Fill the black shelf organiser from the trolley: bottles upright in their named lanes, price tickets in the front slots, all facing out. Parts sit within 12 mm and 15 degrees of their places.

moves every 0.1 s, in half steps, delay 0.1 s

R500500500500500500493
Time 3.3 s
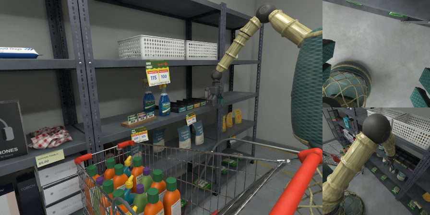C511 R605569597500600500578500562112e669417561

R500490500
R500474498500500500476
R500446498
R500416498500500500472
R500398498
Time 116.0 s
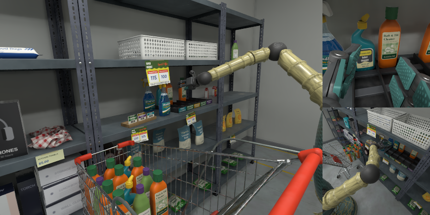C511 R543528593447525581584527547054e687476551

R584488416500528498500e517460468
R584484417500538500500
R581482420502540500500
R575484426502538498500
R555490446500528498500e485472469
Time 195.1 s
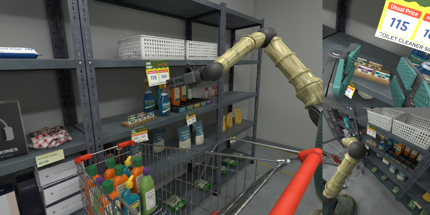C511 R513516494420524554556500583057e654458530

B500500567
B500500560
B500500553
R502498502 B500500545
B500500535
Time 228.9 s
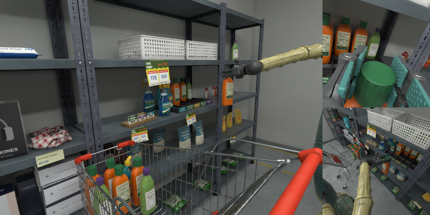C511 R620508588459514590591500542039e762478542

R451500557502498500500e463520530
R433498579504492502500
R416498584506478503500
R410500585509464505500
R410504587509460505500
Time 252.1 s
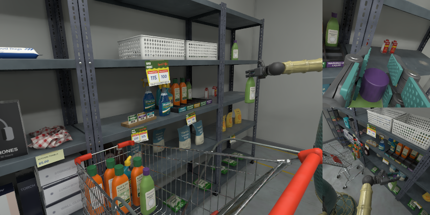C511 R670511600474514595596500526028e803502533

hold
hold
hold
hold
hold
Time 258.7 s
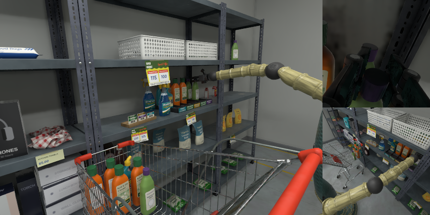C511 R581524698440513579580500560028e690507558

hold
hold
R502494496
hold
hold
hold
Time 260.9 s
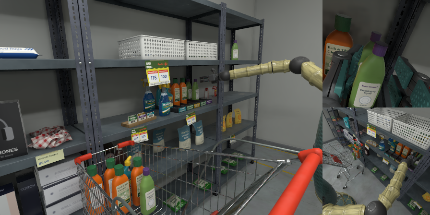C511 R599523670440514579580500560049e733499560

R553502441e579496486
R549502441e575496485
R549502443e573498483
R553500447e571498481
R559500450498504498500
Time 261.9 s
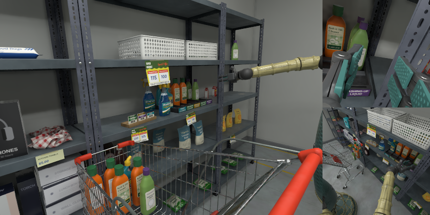C511 R632520638456518588589500545049e771494548

R586494415496520496500
R582500416496510498500
R580502414496508498500
R574502414e580556480
R571502419498504498500e580596498
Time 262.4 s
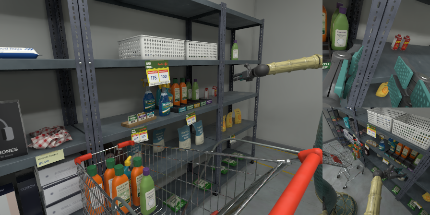C511 R656518614472523593596500529049e790495539

R560504438498504500500e559596506
R541504462498504500500e535570507
R518502478e517540504
R505500489e504516502
hold
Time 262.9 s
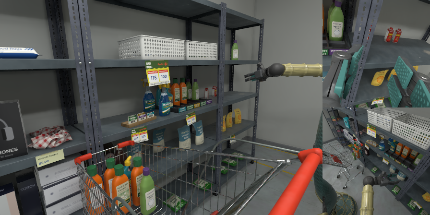C511 R670519599474524594596500527049e804515539

hold
R500502502
R496500500
hold
R498500498 B500500505
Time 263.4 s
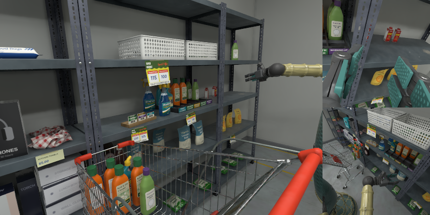C511 R670518599474524594596500526049e804515539

B500500514
B500500524
R496500498 B500500533
R496498498 B500500542
R496498498 B500500549
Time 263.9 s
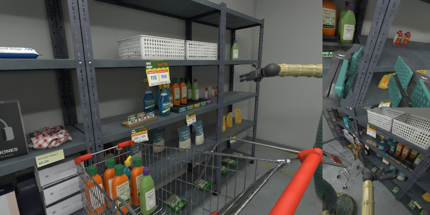C511 R659519597469524592595500532049e794515546

R496500498 B500500556
B500500563
B500500569
R498500496 B500500573
B500500576
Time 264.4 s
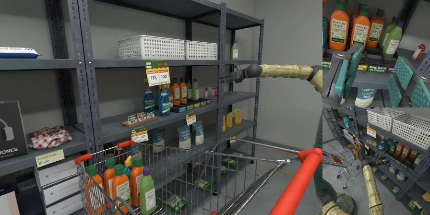C511 R611519583448524582585500553049e756515565

R498498498 B500500579
R498498498 B500500580
B500500579
B500500577
B500500576
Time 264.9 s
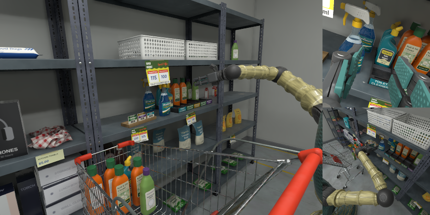C511 R558519549426524563565500576049e702514575

B500500572
B500500567
B500500562
R502498500 B500500556
B500500548
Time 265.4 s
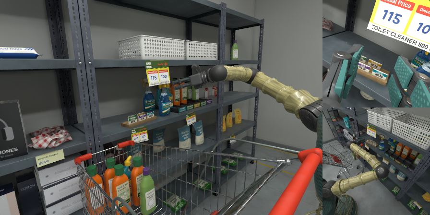C511 R521519507412524541542500591049e653514571

B500500540
R504498502 B500500532
B500500523
B500500513
R502500502
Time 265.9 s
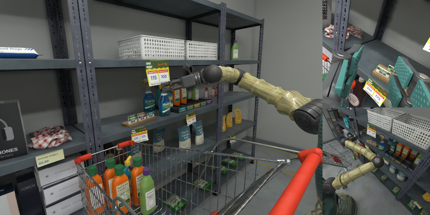C511 R507519481407524528529500596049e629515563

hold
hold
hold
R495508486500508500500
R488518475500518500500
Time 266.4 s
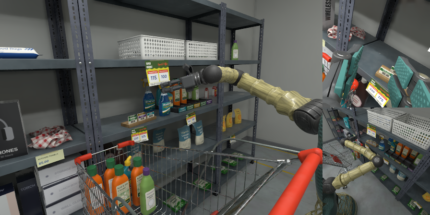C511 R506519480407524527528500596049e628515563

R476530460500526498500
R471536451500534496500
R471540447500538498500
R468544443500540498500
R468546441500540498500
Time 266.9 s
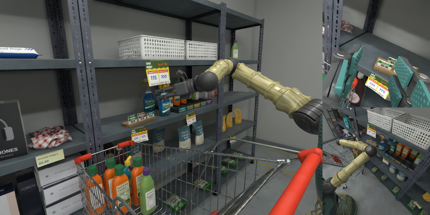C511 R500527470417525550552500586049e608495544

R466546437500542498500e387470372
R463550431498546498500e382492363
R461556429498550498500e386508358
R465556433498546498500e405512365
R470554439498540498500e431496364
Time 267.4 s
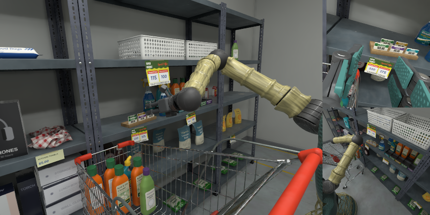C511 R490541452446528580583500556049e576488507

R473556444498538498500e448486356
R472574440498536500500e450502352
R472598440498534500500e450522356
R482614456498524500500e463522365
R491618473498514500500e480510375
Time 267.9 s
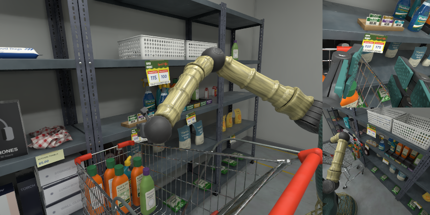C511 R482562436479530593598500522049e559490467

R500616482e490506378
R502616484e496510380
R503612488e496522394
R501594492e488536437
R501568494e486536477
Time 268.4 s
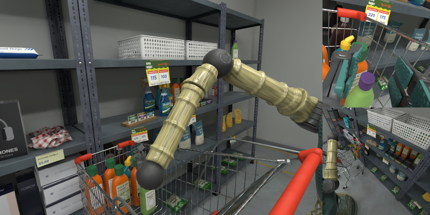C511 R481595430486530594599500515049e555495432

R502546498e487528495
R502520498
R502504496
hold
hold
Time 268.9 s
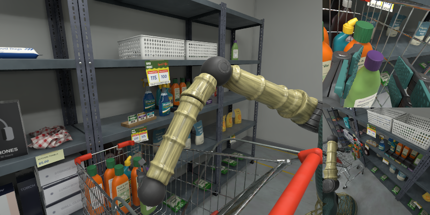C511 R481606429486530594599500515049e552502429

R500498502
hold
R500498500
R498500498
hold
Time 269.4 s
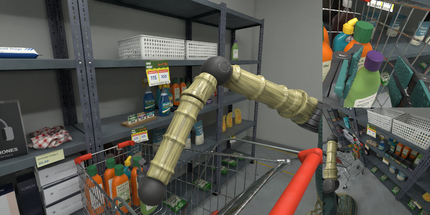C511 R481606429485531594599500515049e553501429

hold
R500500502
R497504512502500500500
R496510524504500502500
R494514537506500501500
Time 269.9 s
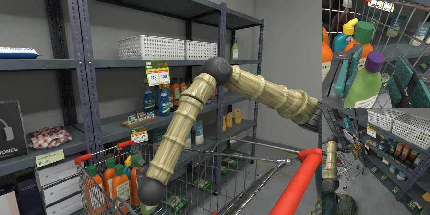C511 R480607431485530594599500515049e552502429

R490516547508500501500e491518513
R490514547508500501500e492516517
R492510541506500501500e493510513
R495504531504500502500e497504510
R499502526e499500512
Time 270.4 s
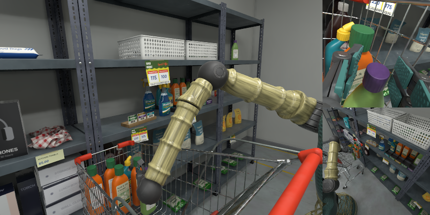C511 R478610443485523596599500515049e550505432

R500500516502500500500
hold
hold
R500500498500500500460
R500500500500500500460
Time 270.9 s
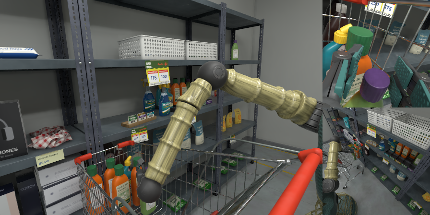C511 R478610446485522596599500515049e550506433

R500500500500500500460
R500498500500500500471
hold
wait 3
R502498496
hold
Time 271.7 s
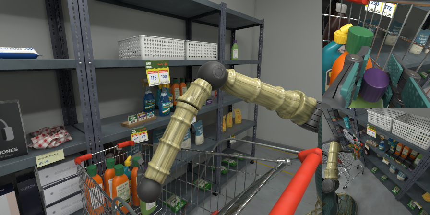C511 R478611446485522596599500515028e550506433

hold
hold
R500484500
R500466498
R500440498e517458512
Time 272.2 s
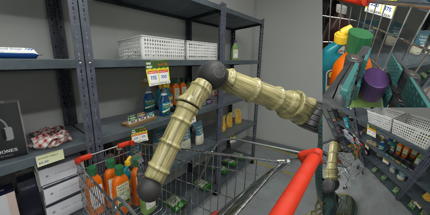C511 R477609445485522596599500515028e550505433

R502420498e524446516
R500398500e534432515
R502382500e540426514
R502376500e544426516
R500376500e546430514
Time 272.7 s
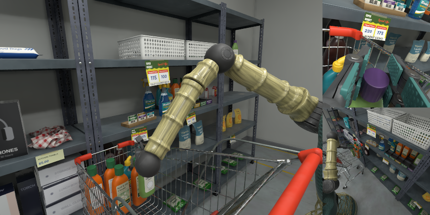C511 R478587445485522596599500515028e558489436

R500378500e545434512
R502378498e549434503
R502378498e558432474
R500376498
R500374498
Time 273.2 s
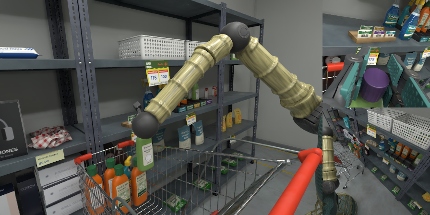C511 R478550445485522596599500515028e572470437

R502378502500498500500e549450509
R509382507500492500500e555446525
R515386515500482502500e563440550
R529410529500466502500e582432582
R540442544500452500500e602428601
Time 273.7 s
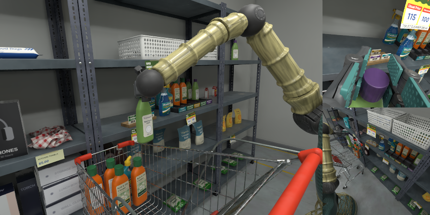C511 R479520447478522595598500522028e588454441

R547470552500446498500e609436612
R549486550500446498500e606452622
R547494546500444500500e607470632
R544496544498448500500e601486635
R537496535498460498500
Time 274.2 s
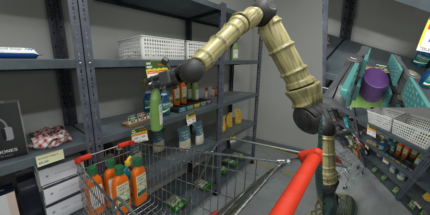C511 R492512461431522569571500570028e616440473

R524496524500474498500
R515496515500482500500
R515496513500482500500e528526584
R518496516500482498500e516554625
R516498521500482498500e506578642
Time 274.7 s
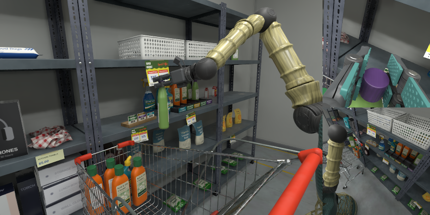C511 R499511466417523551552500585028e632442498

R514500517500484500500e501584633
R509496507500490502500e500554578
Re500518524
hold
hold
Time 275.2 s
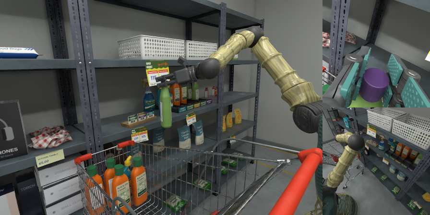C511 R501511470412522542543500590028e633457524

R500498500
hold
B500500495
B500500487
B500500477
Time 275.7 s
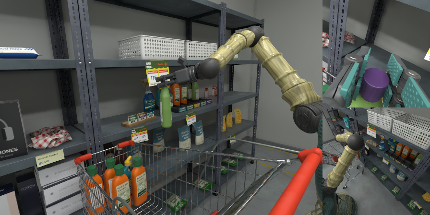C511 R502511471413522544545500589028e633457524

R504496504 B500500468
B500500460
B500500453
R502498500 B500500446
B500500439
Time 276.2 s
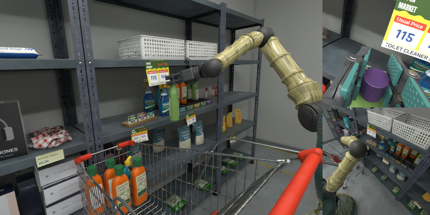C511 R516511499420522556557500582028e651457531

B500500434
R504496500 B500500429
B500500425
B500500422
B500500420
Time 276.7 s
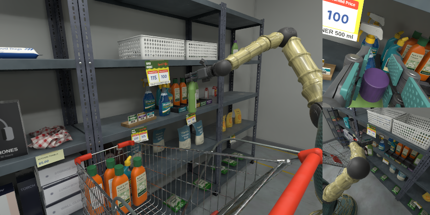C511 R546511539436522573575500566028e688457538

B500500420
B500500421
B500500422
B500500424
B500500428
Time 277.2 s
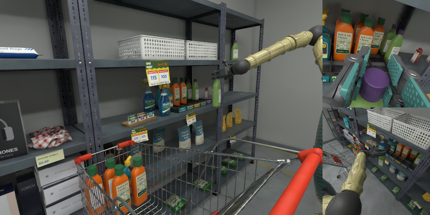C511 R603511580464522590593500537028e732457533

B500500433
B500500437
R498496496 B500500443
B500500451
B500500459
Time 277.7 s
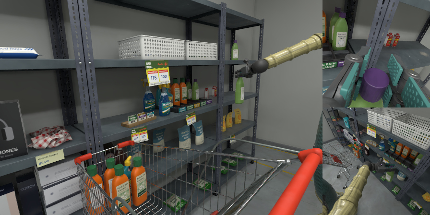C511 R647511596485522596599500516028e766457519

B500500466
R496498498 B500500474
B500500484
R494496497 B500500493
hold
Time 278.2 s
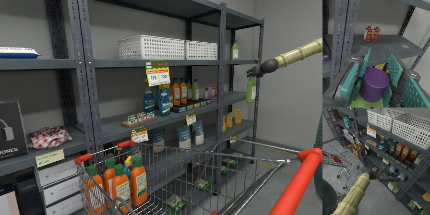C511 R671511600496522597600500504028e780457510

hold
hold
hold
R485498510e496516524
R468496525e486528546
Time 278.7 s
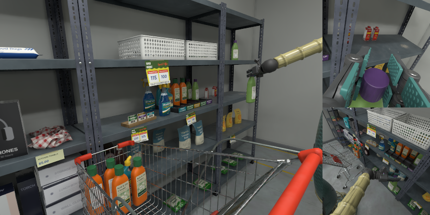C511 R670511600497522597600500503028e780457509

R447500551e456516548
R426498569500498500500
R411496577
R405494579502496500500
R408496583504492502500e410512547
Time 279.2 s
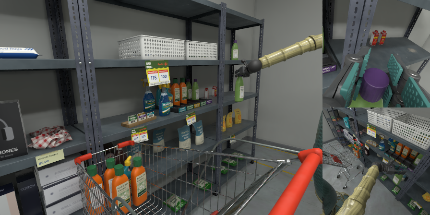C511 R652511618497523597600500504028e764460522

R410498585506488501500e420524548
R412502585508486501500e424526544
R413500579510484501500e421518532
R420498564510484501500e430516525
R431498553508486501500
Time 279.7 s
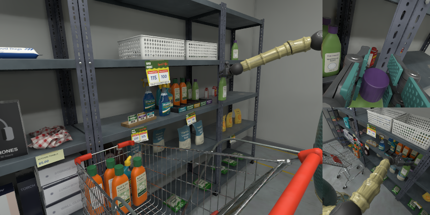C511 R627512641486517598599500514028e740464533

R441498552
R445496556504496500500
R449496559
R456494561502498500500
R460494564
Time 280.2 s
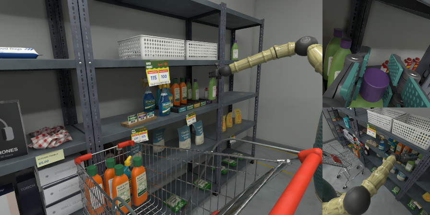C511 R611513658481514597598500519028e722471540

R460494564
R456494563
R457492556
R464492546
R475492533
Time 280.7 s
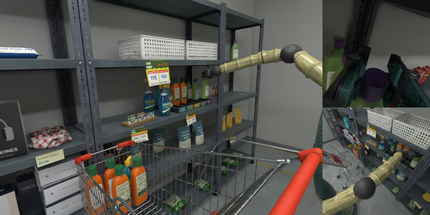C511 R601513674481515597598500519028e705481545

R487492515
hold
hold
hold
hold
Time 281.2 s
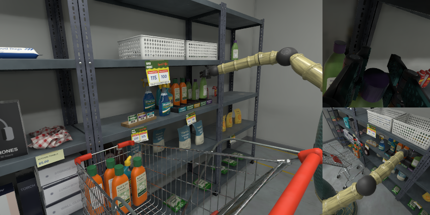C511 R598512679481514597598500519028e699485546

hold
R504494498
hold
hold
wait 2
R500500498
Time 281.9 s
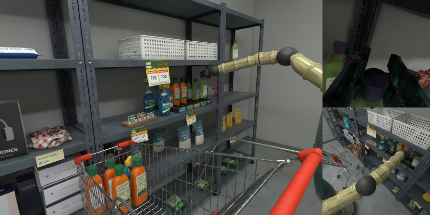C511 R598512679481514597598500519028e699485546

R502504500498500500500
R502508502
R500506504498500500500
R500506504498500498500e503512506
R498504502498500498500e503510506
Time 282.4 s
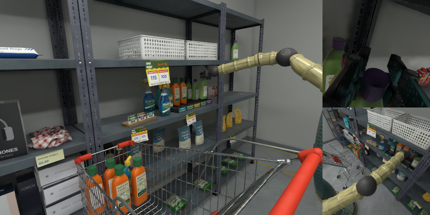C511 R598515680481516597598500519028e699486547

R500504502498500500500e498506504
R498504502498500500500
R498508502496498498500
R498506504
R500504504498500500500
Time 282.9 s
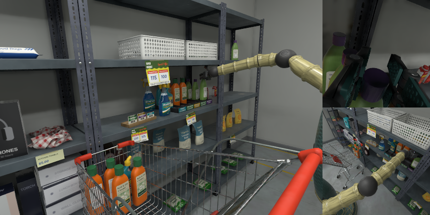C511 R598517681481519596598500520028e699488548

R498506502
R498506500498500500500
R500506502
R500504502498500498500
R498506502496500498500
